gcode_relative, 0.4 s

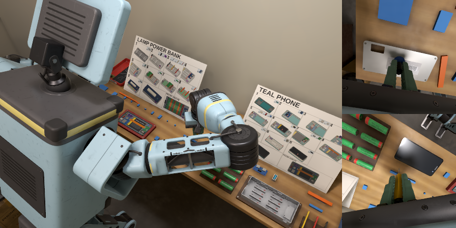R 428 -289 138, 1 1 -100, -65 76 0, 13. L 389 333 31, 0 0 -100, 0 -100 0, 11. Base. Camera -218 -632 1075, 54 40 -75, 59 -81 -1

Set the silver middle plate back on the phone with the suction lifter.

T1 G91 G1 X0.0 Y0.0 Z0.0 A0.0 B0.0 C0.0 S0.1
T2 G91 G1 X-0.1 Y-0.1 Z18.4 A0.0 B0.0 C0.0 S8.1
